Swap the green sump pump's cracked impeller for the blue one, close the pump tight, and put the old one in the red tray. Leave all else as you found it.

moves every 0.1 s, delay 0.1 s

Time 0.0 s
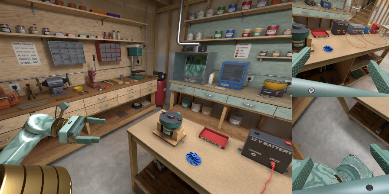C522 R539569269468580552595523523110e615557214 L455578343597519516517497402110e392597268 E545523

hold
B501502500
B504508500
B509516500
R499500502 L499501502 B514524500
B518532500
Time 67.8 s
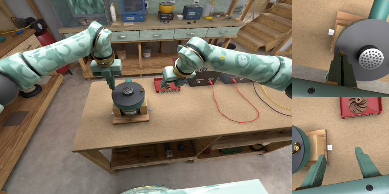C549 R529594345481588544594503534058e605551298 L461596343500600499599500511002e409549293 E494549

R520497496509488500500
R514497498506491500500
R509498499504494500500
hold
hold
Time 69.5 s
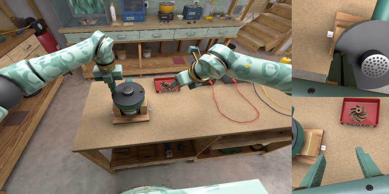C549 R534593345476584549589500545058e614552291 L461603344500600500599500511002e409553293 E494549

hold
hold
hold
L500500499500500500514
L500499500
hold
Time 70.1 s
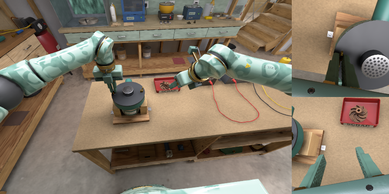C549 R534593345476584549589500545058e614552291 L461603344500600500599500511016e409553293 E494549

hold
L499499499500500500520
L497499498
L494500496
L495500489
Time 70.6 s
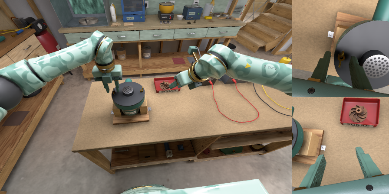C549 R534593345476584549589500545058e614552291 L460603343500600500599500510036e408553292 E494549

L496500483
L487500485
L476500494
L478499515
L488499532
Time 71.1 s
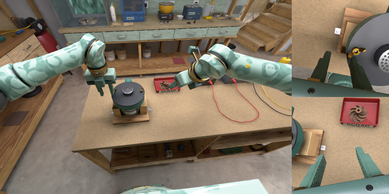C549 R534593345476584549589500545058e614552291 L452603340500600500599500510036e401553289 E494549

L508499529
L520500518e524502510
L522501488
L512500468
L492500469
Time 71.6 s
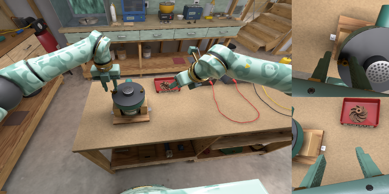C549 R534593345476584549589500545058e614552290 L459603341500600500599500510036e406554291 E494549

L476500487
L477500514
L488500532
L509499529
L522500515
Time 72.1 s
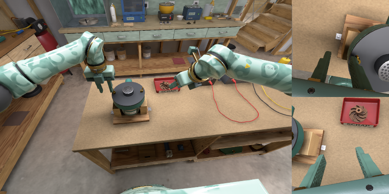C549 R534593345476584549589500545058e614552291 L453603347500600499599500510035e406552292 E494549

L522501487
L512500468
L492499470
L476499487
L477500514e495500498
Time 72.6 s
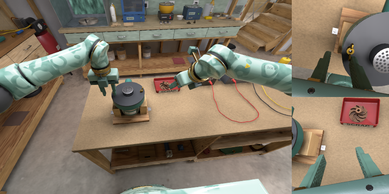C548 R534593345476584549589500545058e614552291 L454603339500600501599500510036e401554289 E494549

L489500532
L509500529
L523500513
L522500485
L512499467
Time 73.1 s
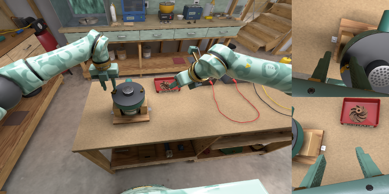C549 R534593345476584549589500545058e614552290 L458603344500600500599500511036e408553292 E494549

R500499498 L493500470
L476500487
L477500514
L488500532
L509500528
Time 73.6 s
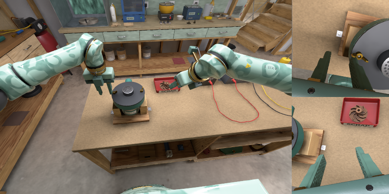C548 R534592345476584549589500545058e614552291 L452603344501600499600499510036e404553291 E494549

L521500515
L523500487
L512500468e487509493
L492499469e476509487
L476500486
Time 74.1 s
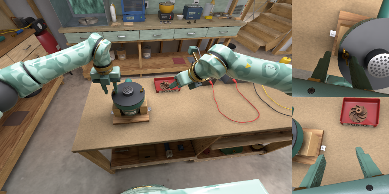C549 R534593345476584549589500545058e614552291 L457603339500600500599500511036e403554290 E494549

L477500514
L489501532
L509499529
L522500516
L521500496
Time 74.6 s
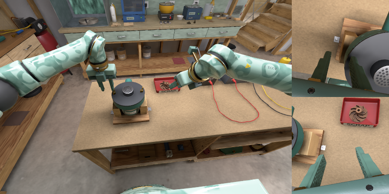C549 R534593345476584549589500545058e614552291 L456604348500600499599500510035e409553292 E494549

L514500484501499500489
L507499486
L506500492500500500492
L505500497
L503500500
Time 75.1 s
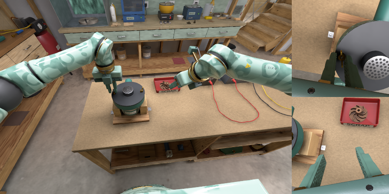C549 R534593345476584549589500545058e614552291 L460604343500600500599500511016e409554292 E494549

hold
hold
hold
L500499499500500500497
hold
L500500499500500500487
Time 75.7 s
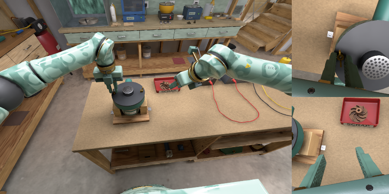C549 R534593345476584549589500545058e614552291 L461604344500600500599500511013e409554293 E494549

hold
L500500500
hold
L500500500500508500500
L500500500499521500500
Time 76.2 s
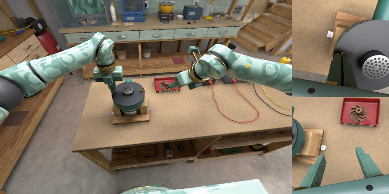C549 R534593345476584549589500545058e614552291 L461604344500600500600500507002e409553293 E494549

L500500500499532500500
L500500500499536500500
L500500500499530500500
L500500500500516500500
hold
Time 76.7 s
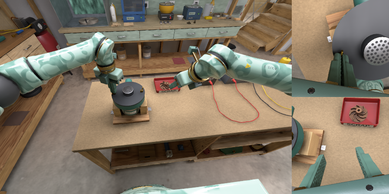C549 R534593345476584549589500545058e614552291 L461604344500600500592500461002e409550293 E494549

hold
L500500500500502500522
hold
hold
hold
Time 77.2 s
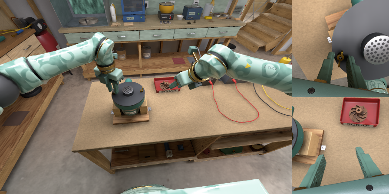C549 R534593345476584549589500545058e614552291 L461604344500600500592500460024e409550293 E494549

L500497499
L499489499
L497481499501499500505
L490480497504498499500
L482485495508496498512e474503487
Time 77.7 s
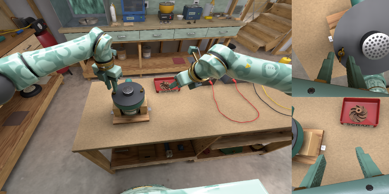C549 R534593345476584549589500545058e614552291 L458597343501600504592501461024e406547292 E494549

L472491492512494497500e462510478
L465495491514493496518
L462497490515492495500
L461497490516492495507
L461497490516492495500
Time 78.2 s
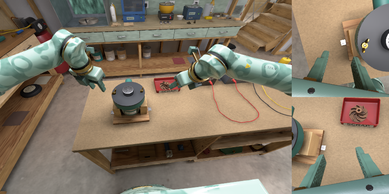C549 R534593345476584549589500545058e614552291 L442595339505596528596502473051e385553276 E494549

L462497490515492496506
L464497490515493496500
L467496491514494496503
L475497493510495497500
L483498496506496498500
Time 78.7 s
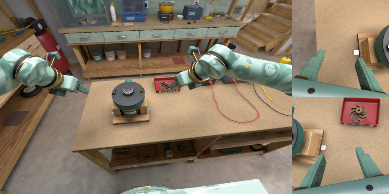C549 R534593345476584549589500545058e614552291 L424593335507585552599501486060e370556255 E494549

L492499498503498499500
hold
hold
L500500500
hold
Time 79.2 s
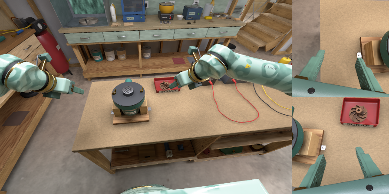C549 R534593345476584549589500545058e614552291 L422593334507584554599500487060e369556252 E494549

hold
hold
hold
hold
hold
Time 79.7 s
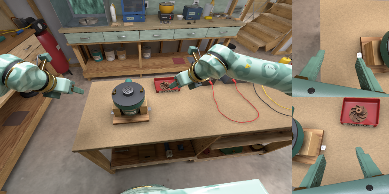C549 R534593345476584549589500545058e614552291 L422593334507584554599500487060e369556252 E494549

done
